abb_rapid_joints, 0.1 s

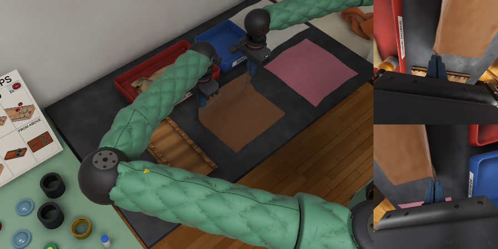R joints 91 39 -97 109 90 -84 -21, 724 -104 86, -5 0 -100, 100 0 -5, 2. L joints 95 42 -102 110 93 -81 -22, 719 131 87, -5 0 -100, -100 0 5, 2. Torso joints 667. Base. Camera 106 683 1091, 46 -37 -81, -62 -78 0
T_ROB_R: MoveAbsJ [90.7,39.3,-96.9,108.7,90.4,-84.1,-20.9], vmax, fine, tool0;
T_ROB_R: g_MoveTo 1.9;
T_ROB_L: MoveAbsJ [94.9,41.5,-102.1,109.9,92.8,-81.0,-22.2], vmax, fine, tool0;
T_ROB_L: g_MoveTo 1.8;
Set_torso [666.8];
Set_base [0.0,0.0,0.0];

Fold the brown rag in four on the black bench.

T_ROB_R: MoveAbsJ [91.5,40.7,-96.9,113.2,87.2,-83.6,-17.5], vmax, fine, tool0;
T_ROB_R: g_MoveTo 0.0;
T_ROB_L: MoveAbsJ [95.8,43.0,-102.1,114.7,89.1,-80.2,-18.4], vmax, fine, tool0;
T_ROB_L: g_MoveTo 0.0;
